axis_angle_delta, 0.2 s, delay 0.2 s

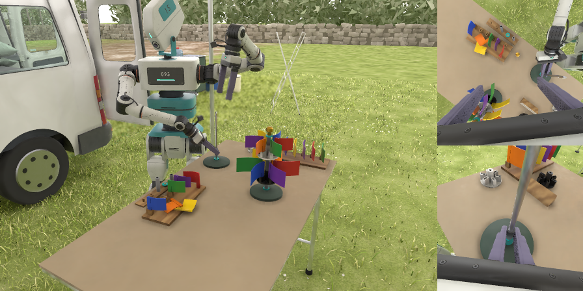R 280 288 847, -22 68 -70, 95 32 0, 16. L 481 345 1216, 7 -19 -98, -93 -36 0, 128. Base. Camera 1844 446 1527, -92 -9 -38, -9 100 -1

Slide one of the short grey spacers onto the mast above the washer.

right position: 0.0 0.0 -2.1; rotation: -0.22 -0.66 -0.72 0.2; gripper: 0.0
base: 0.0 0.0 0.0
